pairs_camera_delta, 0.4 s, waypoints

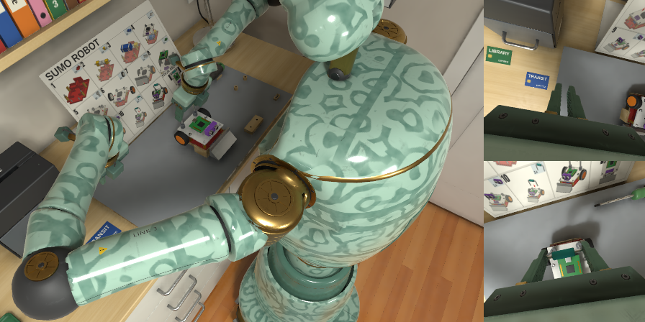R -159 -151 1053, -27 40 88, 56 -68 48, 65. L -325 35 858, -28 40 87, 55 -68 49, 12. Base. Camera 897, 1 -58 -82

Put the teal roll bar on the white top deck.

R: position x=+0 y=+5 z=+9 grip=-10 | L: position x=+0 y=+0 z=+0 | base forward=+0 left=+0 turn_left=+0.0
